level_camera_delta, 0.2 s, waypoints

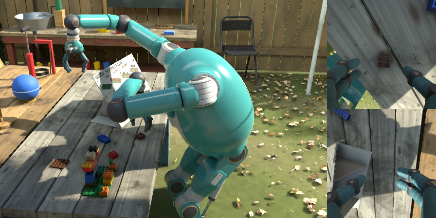R -437 599 1721, -1 100 -1, -100 -1 7, 54, tips 0 -36 146, 12 35 147, -12 34 146. L -109 814 1524, 4 100 -2, -77 4 64, 74, tips 0 46 146, 12 -45 146, -12 -44 147. Base. Camera 887, 0 43 90, 100 0 0

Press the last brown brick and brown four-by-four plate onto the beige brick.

R503505543501500500499t500500500i500500500m500500500 L502518507501501501501t500500500i500500500m500500500 B500500500
